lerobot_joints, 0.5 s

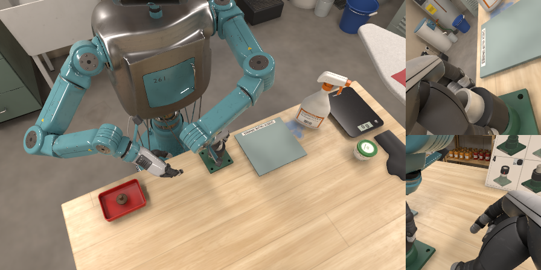R joints 35 51 -25 132 62 -64 62, 443 -127 136, -7 66 -75, 99 11 1, 32, tips 15 14 124, 15 79 126, 7 44 74. L joints 101 -3 -101 75 105 -116 -166, 428 39 82, -2 0 -100, 44 -90 -1, 51, tips 17 -12 124, 21 -78 125, 4 -76 125. Torso joints 280. Base. Camera 834 -241 963, -46 25 -85, 47 88 1
{"right_j1.pos": 35.1, "right_j2.pos": 51.2, "right_j3.pos": -25.0, "right_j4.pos": 132.4, "right_j5.pos": 61.7, "right_j6.pos": -64.2, "right_j7.pos": 62.0, "right_grip.pos": 34, "right_thumb_x.pos": 14.6, "right_thumb_y.pos": 14.3, "right_thumb_z.pos": 124.2, "right_index_x.pos": 14.9, "right_index_y.pos": 79.3, "right_index_z.pos": 125.7, "right_middle_x.pos": 6.6, "right_middle_y.pos": 43.7, "right_middle_z.pos": 74.1, "left_j1.pos": 100.6, "left_j2.pos": -2.6, "left_j3.pos": -101.2, "left_j4.pos": 74.9, "left_j5.pos": 104.6, "left_j6.pos": -116.0, "left_j7.pos": -166.4, "left_grip.pos": 53, "left_thumb_x.pos": 16.9, "left_thumb_y.pos": -11.6, "left_thumb_z.pos": 124.4, "left_index_x.pos": 21.3, "left_index_y.pos": -77.7, "left_index_z.pos": 125.3, "left_middle_x.pos": 4.3, "left_middle_y.pos": -76.5, "left_middle_z.pos": 125.2, "t1.pos": 280.4, "forward.pos": 0.0, "left.pos": 0.0, "turn_left.pos": 0.0}

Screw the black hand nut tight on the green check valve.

{"right_j1.pos": 35.0, "right_j2.pos": 51.2, "right_j3.pos": -25.1, "right_j4.pos": 132.3, "right_j5.pos": 61.5, "right_j6.pos": -64.1, "right_j7.pos": 61.9, "right_grip.pos": 33, "right_thumb_x.pos": 14.7, "right_thumb_y.pos": 14.4, "right_thumb_z.pos": 124.2, "right_index_x.pos": 14.9, "right_index_y.pos": 79.3, "right_index_z.pos": 125.7, "right_middle_x.pos": 6.6, "right_middle_y.pos": 43.7, "right_middle_z.pos": 74.2, "left_j1.pos": 99.7, "left_j2.pos": -1.7, "left_j3.pos": -100.7, "left_j4.pos": 71.3, "left_j5.pos": 109.4, "left_j6.pos": -114.2, "left_j7.pos": -154.9, "left_grip.pos": 56, "left_thumb_x.pos": 16.6, "left_thumb_y.pos": -9.3, "left_thumb_z.pos": 124.6, "left_index_x.pos": 20.9, "left_index_y.pos": -80.3, "left_index_z.pos": 125.5, "left_middle_x.pos": 4.2, "left_middle_y.pos": -79.3, "left_middle_z.pos": 125.4, "t1.pos": 281.6, "forward.pos": 0.0, "left.pos": 0.1, "turn_left.pos": 0.0}
